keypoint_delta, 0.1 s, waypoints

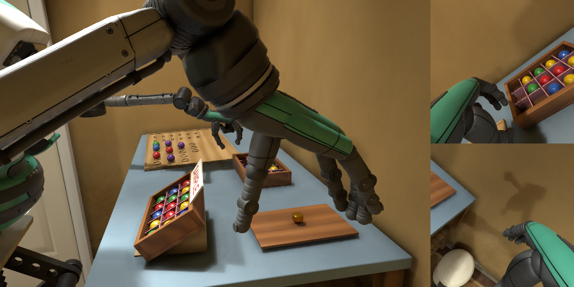R 77 161 286, 0 100 0, 97 0 23, 96, tips 15 -12 123, 21 106 124, 4 106 125, -13 107 122, -28 104 102. L 35 291 1010, 24 97 4, -96 24 -15, 38, tips 15 -21 124, 23 -73 125, 6 -74 126, -10 -42 64, -21 -39 58. Base. Camera 377, -1 28 96, 100 5 0

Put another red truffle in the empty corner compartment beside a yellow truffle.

R500500500500500500500500500i500500500r500500500 L389500574503498499495501496t500500500i500500500m500500500r500500500l500500501 B500500500
